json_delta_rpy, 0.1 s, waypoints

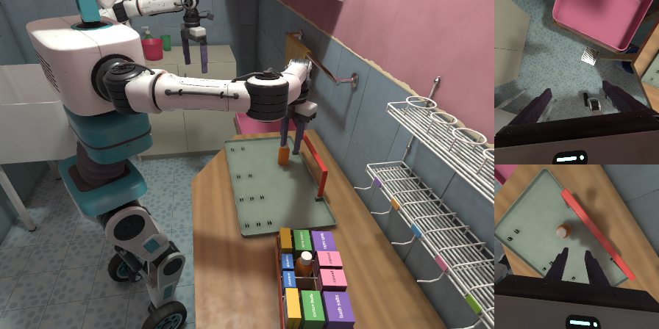R 498 -353 129, 0 -1 -100, 17 -99 1, 42. L 521 257 226, 0 0 -100, 0 -100 0, 128. Base. Camera -160 -888 687, 52 60 -61, 76 -65 2

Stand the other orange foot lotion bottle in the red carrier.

{"right": {"position": {"x": 24.7, "y": 35.3, "z": -1.0}, "rotation": {"roll": 0.2, "pitch": -0.4, "yaw": -0.5}}, "left": {"position": {"x": 0.7, "y": -1.1, "z": -0.9}, "rotation": {"roll": -0.1, "pitch": 0.0, "yaw": 0.0}}}
